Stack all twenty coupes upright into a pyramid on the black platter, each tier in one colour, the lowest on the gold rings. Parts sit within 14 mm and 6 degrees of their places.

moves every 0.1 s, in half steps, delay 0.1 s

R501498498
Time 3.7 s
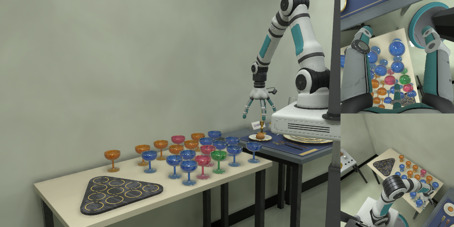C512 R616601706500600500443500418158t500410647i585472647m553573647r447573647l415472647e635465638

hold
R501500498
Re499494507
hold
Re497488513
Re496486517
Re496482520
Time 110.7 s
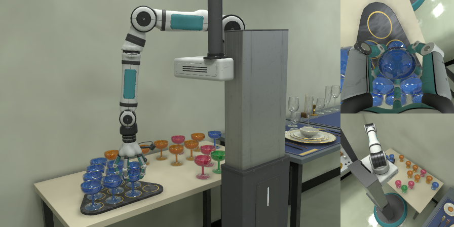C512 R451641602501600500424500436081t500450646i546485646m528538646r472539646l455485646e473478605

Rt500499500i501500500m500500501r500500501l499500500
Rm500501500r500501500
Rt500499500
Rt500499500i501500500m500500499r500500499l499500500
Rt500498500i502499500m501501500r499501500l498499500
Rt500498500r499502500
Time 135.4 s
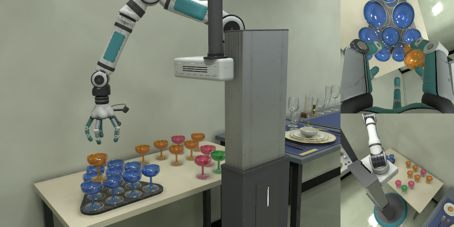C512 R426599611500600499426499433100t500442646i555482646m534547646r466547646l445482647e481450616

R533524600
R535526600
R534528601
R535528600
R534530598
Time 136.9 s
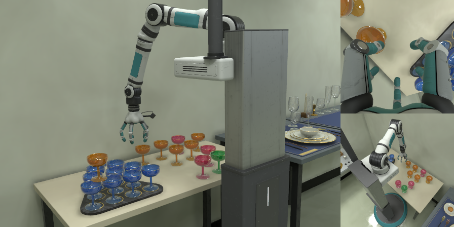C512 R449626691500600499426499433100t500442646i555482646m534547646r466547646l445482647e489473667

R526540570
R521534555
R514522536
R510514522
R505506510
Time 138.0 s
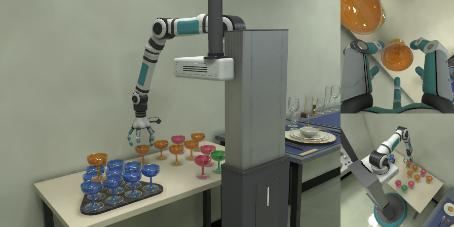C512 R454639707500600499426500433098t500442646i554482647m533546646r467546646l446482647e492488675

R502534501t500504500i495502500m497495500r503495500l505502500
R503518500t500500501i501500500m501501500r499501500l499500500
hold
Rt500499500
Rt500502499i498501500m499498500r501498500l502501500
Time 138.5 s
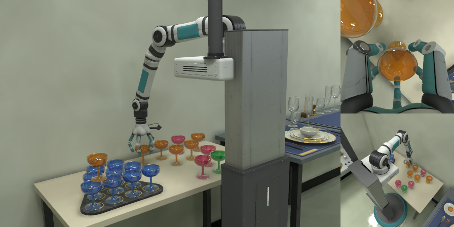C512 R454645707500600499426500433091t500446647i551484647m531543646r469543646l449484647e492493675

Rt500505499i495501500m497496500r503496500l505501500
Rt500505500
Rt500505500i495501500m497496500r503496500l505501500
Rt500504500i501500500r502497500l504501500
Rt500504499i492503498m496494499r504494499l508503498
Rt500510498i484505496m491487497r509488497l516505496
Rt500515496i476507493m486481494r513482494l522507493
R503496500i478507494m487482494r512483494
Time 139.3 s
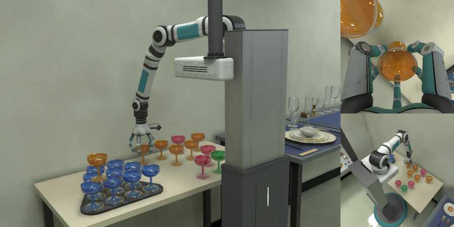C512 R454645707500600499426500433078t500452646i546485646m528538646r473537646l455485646e492493675

R503486500
R501472498
R500454497
R498438490
R491424474
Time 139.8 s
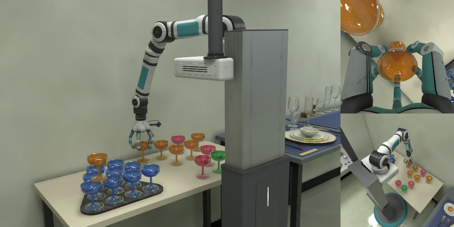C512 R454637706500600500426500433077t500453646i546485646m527538646r473537646l455485646e492485674

R482420453501502498500
R474424432
R469434420500504500500
R465444412499506502500
R465452409497508500500
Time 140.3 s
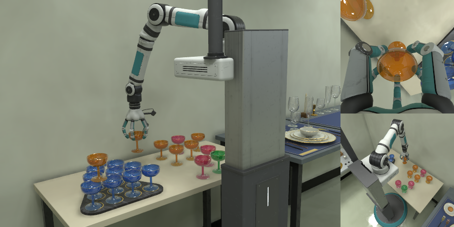C512 R447619688500600501424500435077t500453646i546485646m527538646r473537646l455485646e488466662

R463458405498508499500
R462460403500508500500
R462462403500510500500
R463464405499510502500
R462466403499510502500
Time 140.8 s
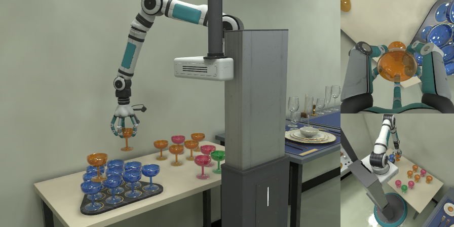C512 R437610665500600501419501441077t500453646i546485646m527538646r473537646l455485646e483458649

R462466403498510499500
R462468403498510499500
R462472401499510502500m489482494l521505494
R462476401499510502500
R462482401500510500500
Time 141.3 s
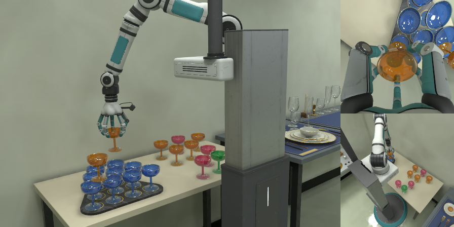C512 R425602636500600500413500450077t500453646i546485646m527538646r473537646l455485646e480453629

R462496403500508500500
R464512408499508502500
R471524424499506502500
R480530443499506502500
R489526467
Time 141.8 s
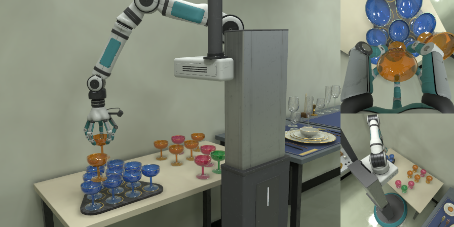C512 R417605616500600501410500455077t500452646i546485646m527538646r473537646l455485646e477458617

R494516482
R499506492
hold
hold
hold
R502516501500502500500
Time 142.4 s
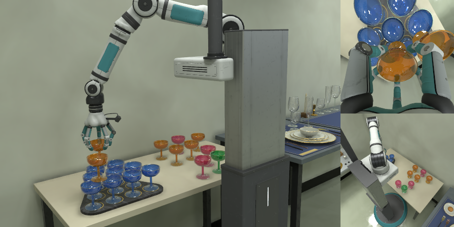C512 R415609612500600500410500456077t500452646i546485646m527538646r473537646l455485646e475463614

R502534501
R504536501
R503526500
R503514500
R504508498t500511498i484505496m492486496r509488496l516504496
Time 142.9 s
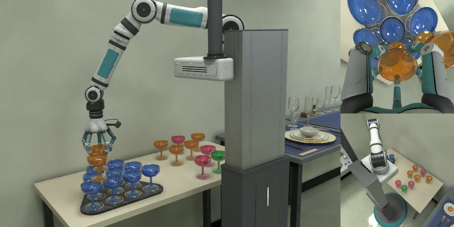C512 R415616612500600500410500457077t500452646i546485646m527538646r473537646l455485646e474469614

R503502500t500504499i494502499m497495499r503496499l506501499
Rt500499500i501500500m500501500r500501500l499500500
hold
Rt500499500m500501500r500501500
Ri501500500m501500500r499500500l499500500
Rt500497500i502499500m502502500r498502500l498499500
Rt500496500i503499500m502503500r498503500l497499500
Rt500497500m502502500
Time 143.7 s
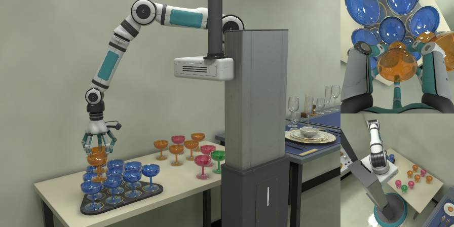C512 R415617613500600500410500457082t500450646i548484646m529540646r471539646l452484646e473470614

Rt500499500m502502500r498503500
R503496500i501500500
R503486500
R503474500
R504458501
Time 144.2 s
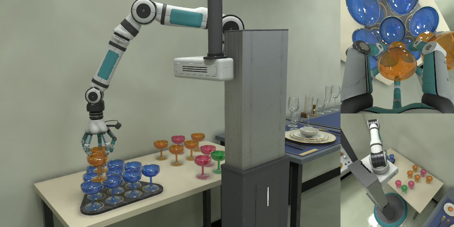C512 R415616613500600500410500457089t500447646i550483646m531542646r469542646l450483646e474470614

R509446505t500498500i502500500m501502500r499502500l498499500
R521438518t500495500i505499500m503505500r497505500l494498500
R538438536
R556448554
R570464569
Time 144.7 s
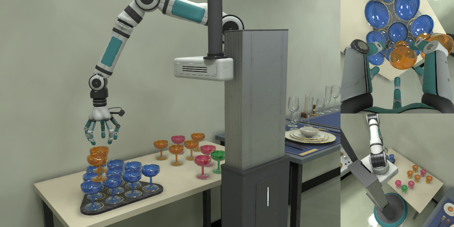C512 R422601620500600500410500457099t500442646i555482646m534547646r466547646l445482646e479453619

R575486576
R576504577
R578518575
R578524575
R578526575
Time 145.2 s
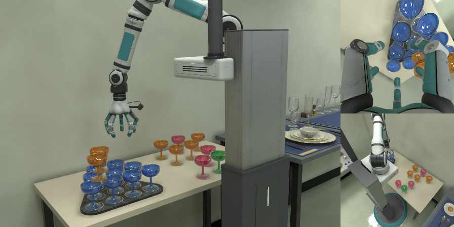C512 R440602638500600500410500457100t500442646i555482646m534547646r466547646l444482646e483447629

R578526575
R576528574
R575530573
R575532573
R576532574
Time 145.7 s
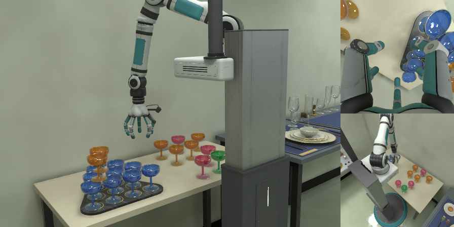C512 R461611660500600500410500457100t500442646i555482646m534547646r466547646l444482646e488450649

R576532574
R575532573
R575532573
R575534573
R573536574
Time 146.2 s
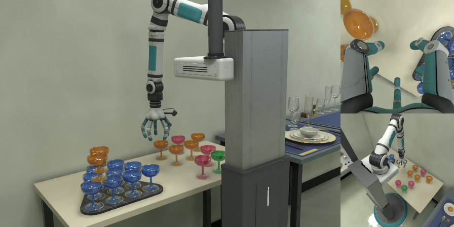C512 R480620680500600500410500457100t500442646i555482646m534547646r466547646l444482646e496457669

R572538573
R570542569
R567544563
R556540554
R546534542
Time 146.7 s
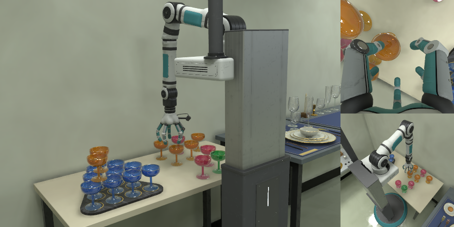C512 R497631698500600500410500457100t500442646i555482646m534547646r466547646l444482646e508468685

R530524526
R518514516
R509506508
hold
hold
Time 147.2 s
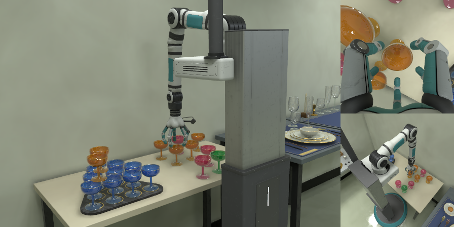C512 R502635702500600500410500457100t500442646i555482646m534547646r466547646l444482646e511472689

hold
hold
R500520500t500501501i499500501m499499501r500499501l502501501
R498540499t500504500i495502500m497495500r503495500l506502500
R500544497t500501500i499500500m499499500r501499500l501501500
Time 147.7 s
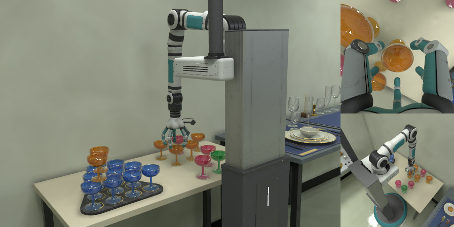C512 R501638702500600500410500457099t500443646i555482647m534547647r466547646l445482647e511473689

R501534498t500501500i498500500m499499500r501499500l501501500
R503518500500500500500t500501500i499500500m499500500r500499500l501500500
Rr500499500l501500500
hold
R501498498t500501500i499501500m499498500r501499500l501501500
Rt500505500i495502500m498496500r503496500l505502500
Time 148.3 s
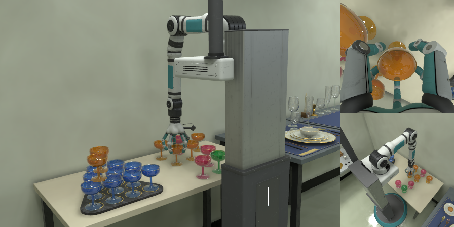C512 R501644702500600500410500457093t500445646i552483646m532544646r468544646l448483646e510481690

Rm497496500
Rt500505500i495501500m497496500r503496500l505501500
Rt500505500i495501500m497496500r503496500l505501500
Rt500501500i499500500m500499500r501500500l501500500
Rt500506499i491503499m495493499r505493499l509503499
Rt500512497i483505496m490485496r510487496l517505496
R503496500t500516496i478507494m486481494r513482494l523507494
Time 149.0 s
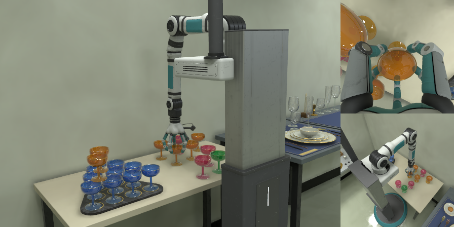C512 R501644702500600500410500457081t500451646i546485647m528540647r472539646l453485647e510481690

R503486500
R501472498
R498456496m488482494l521506494
R495442488r511484495
R482428471
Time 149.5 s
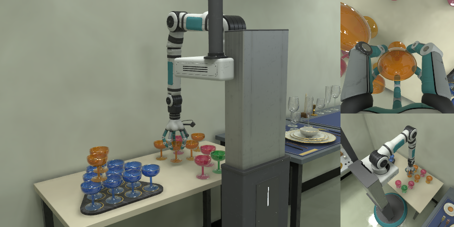C512 R500636701500600500410500457079t500452646i545485646m528539646r473538646l454486646e510473688

R471422451500498500500
R460426433
R453436422500496500500
R450450414
R447460412498496499500
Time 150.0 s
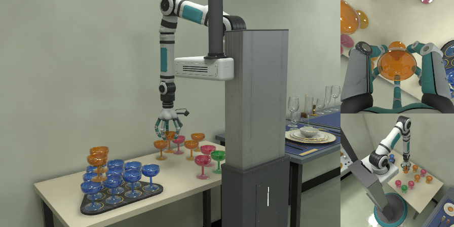C512 R489619683500600500411500455079t500452646i545485646m528539646r472538646l454486646e501455673

R445464410498494499500i480508494l522505494
R444464409500494500500
R445466407500494500500
R445468407499492502500
R445470407499492502500
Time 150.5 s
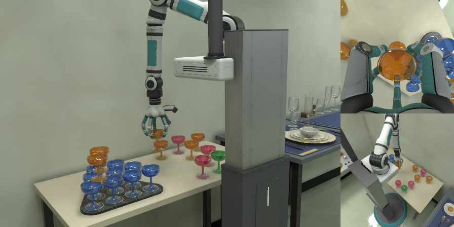C512 R474610659501600500413501450079t500452646i545485646m528539646r472538646l454485646e490447651

R445470407500492500500
R444470409500492500500
R444472409499492502500
R444474409499492502500
R444476406499494502500
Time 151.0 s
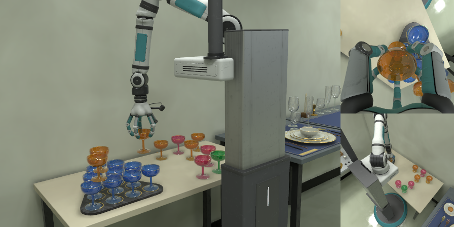C512 R461604637500600500417501445079t500452646i545485646m528539646r472538646l454485646e487443634

R444478406499494502500
R444486406499494502500
R444502409498494499500
R448516413498494499500
R458528429499496502500
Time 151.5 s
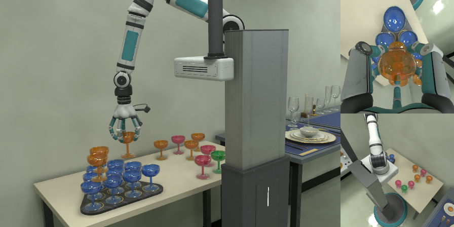C512 R444602610501600500420501440079t500452646i545485646m528539646r472538646l454485646e483446612

R469532447499496502500
R481526467
R492516482
R498508493
hold
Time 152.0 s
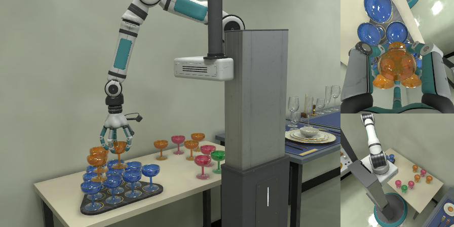C512 R438609601501600500421501438079t500452646i545485646m528539646r472538646l454485646e480453607

hold
hold
R504514501i479507494m489482494l522504494
R506530502
R506532502
R502522501500498503500
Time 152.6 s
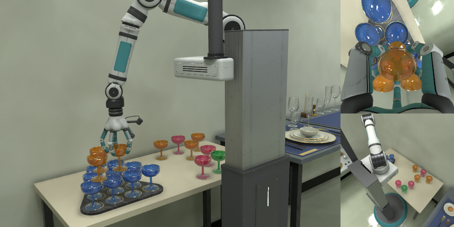C512 R439612601501600500421500438079t500452646i545485646m528539646r472538646l454485646e479456607

R503514500
R504508498500500500500t500511498i484506496m492486496r508488497l517503496
R503502500t500504499i495502499m497495499r503496499l506501499
Rt500499500i501500500m500501500r500501500l499500500
hold
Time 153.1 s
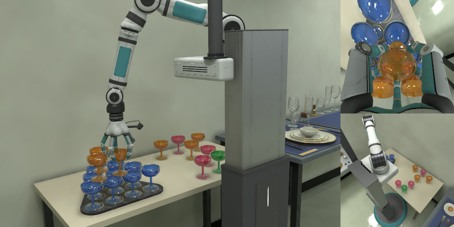C512 R439617602500600500422500438081t500451646i546485646m528539646r472538646l453485646e477459607

Rt500499500m500501500r500501500
Ri501500500m501500500r499500500l500499500
Rt500497500i503499500m502502500r498502500l498499500
Rt500497500i503499500m502502500r498503500l497498500
Rr499502500l497499500
Rr499502500
R503496500i501500500m501501500l499500500
R503486500
R503472500
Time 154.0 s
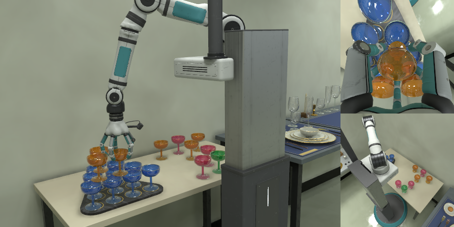C512 R439616602500600500422500438089t500447646i550484646m531543646r469542646l449483646e477459607

R505456504
R508446512t500498500i502499500m502502500r499502500l498500500
R512438535t500495500i506498500m504504500r497505500l495498500
R523438559m503504500
R530452584i504499500
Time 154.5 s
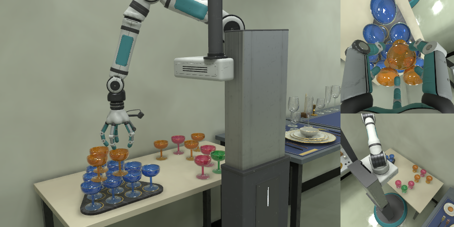C512 R441602608500600500422500438097t500443646i554482646m534546646r467546646l446482647e483446612

R535472600
R537494607
R537510607
R536520605
R537524604
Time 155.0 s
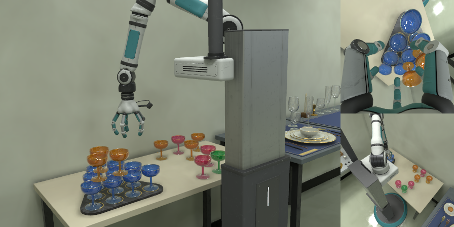C512 R450601636500600499422500438100t500442646i555482646m534547646r466547646l445482646e486443630

R537526604
R537528604
R537528604
R537530604
R537530601
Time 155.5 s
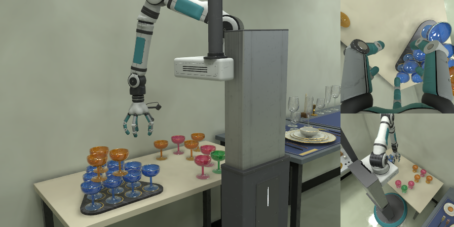C512 R458608661500600499422500438100t500442646i555482646m534547646r466547646l445482646e488448647

R536530602
R537532601
R537532601
R536532602
R537532604
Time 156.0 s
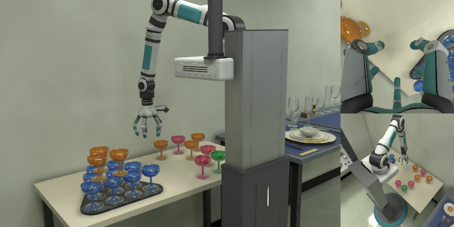C512 R467618692500600499422500438100t500442646i555482646m534547646r466547646l445482646e495460670

R537534601
R535536600
R535540597
R534544593
R528542577
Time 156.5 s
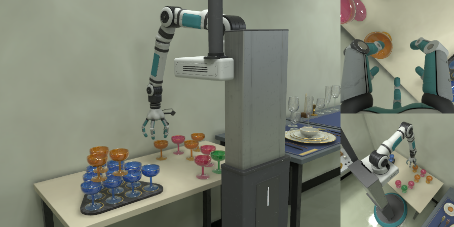C512 R475628716500600499422500438100t500442646i555482646m534547646r466547646l445482646e503471682

R523536559
R516524540
R509514523
R505506510
hold
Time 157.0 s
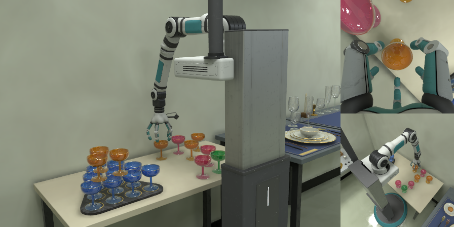C512 R479635728500600499422500438100t500442646i555482646m534547646r466547646l445482646e508482689

hold
hold
hold
R501520498t500501500i499500500m499499500r500499500l501501500
R501540498t500504500i495502500m497495500r503495500l505502500
R503544497t500501500i499500500m499499500r501499500l501501500
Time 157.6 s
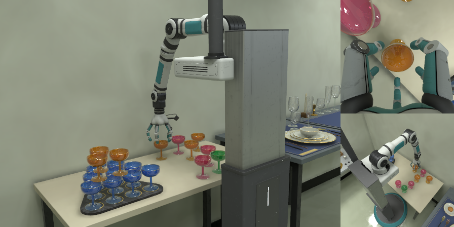C512 R479638728500600500422500438099t500442646i555482646m534546646r466546646l445482646e508484689

R503532500t500502500i498501500m499498500r502498500l502501500
R503518500t500508499i490503499m494492499r506492499l510503499
Rt500501500i499500500m500499500r500500501l501500500
Rm501501500
Rt500501501i499500501m499499501r500500501l501500501
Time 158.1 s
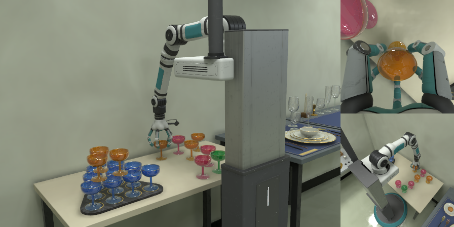C512 R479645728500600500422500438087t500448646i549484646m530541646r470541646l451484646e508492689

Rt500504500i495502500m497496500r503496500l505501500
Rt500505500i495502500m497496500l505502500
Rt500505500i495502500m497496500r503496500l505502500
Rt500504500i495501499m497496499r503496499l504502499
Rt500509498i487504497m492488497r508489497l513504497
Rt500515496i479506494m487481494r513482494l521506494
Rt500516496i479507494m486481494r513482494l521506494
R501494498
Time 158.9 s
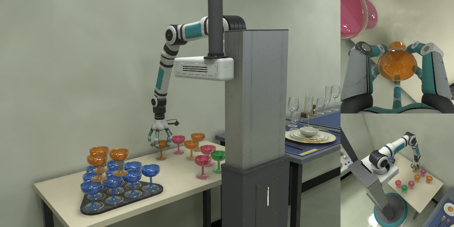C512 R479645728500600500422500438080t500451646i545485646m528539646r472538646l455486646e508492689

R501484498
R501470498
R501452496
R496438486
R488424465
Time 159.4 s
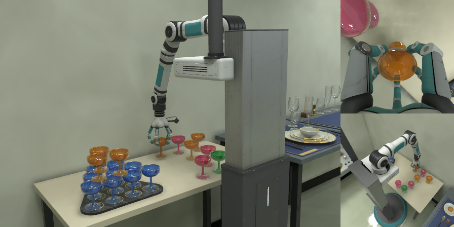C512 R479637727500600500422500438080t500451646i545486646m528538646r472538646l455485646e507483688

R478420443
R471426424500502500500
R465436412
R461448405500502500500
R460456402497504500500
